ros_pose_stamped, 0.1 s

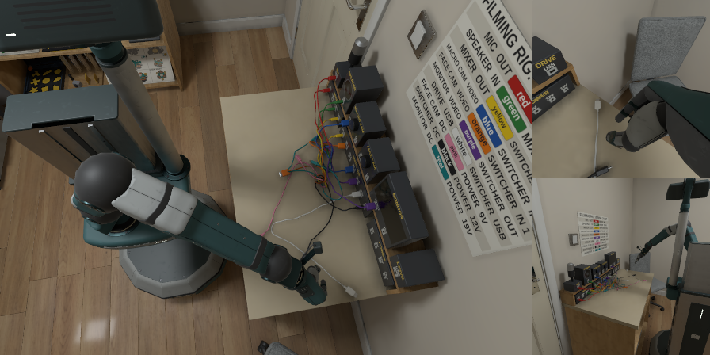R 338 537 135, -34 45 -83, 94 22 -27, 10, tips 15 29 124, 16 64 126, 6 43 74. Base. Camera 371 351 996, -37 10 -92, 17 98 4
pose: {position: {x: 0.3376, y: 0.5366, z: 0.1352}, orientation: {x: -0.621, y: -0.727, z: -0.062, w: 0.287}}
gripper: {position: 0.0098}
thumb: {thumb_x: 0.0151, thumb_y: 0.0291, thumb_z: 0.1243}
index: {index_x: 0.0156, index_y: 0.0644, index_z: 0.1259}
middle: {middle_x: 0.0065, middle_y: 0.0434, middle_z: 0.0743}
base: {forward: 0.0000, left: 0.0000, turn_left: 0.000}

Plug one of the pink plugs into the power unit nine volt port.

pose: {position: {x: 0.3337, y: 0.5344, z: 0.1356}, orientation: {x: -0.605, y: -0.749, z: -0.041, w: 0.267}}
gripper: {position: 0.0090}
thumb: {thumb_x: 0.0155, thumb_y: 0.0293, thumb_z: 0.1243}
index: {index_x: 0.0156, index_y: 0.0641, index_z: 0.1258}
middle: {middle_x: 0.0064, middle_y: 0.0431, middle_z: 0.0747}
base: {forward: 0.0001, left: 0.0000, turn_left: 0.000}
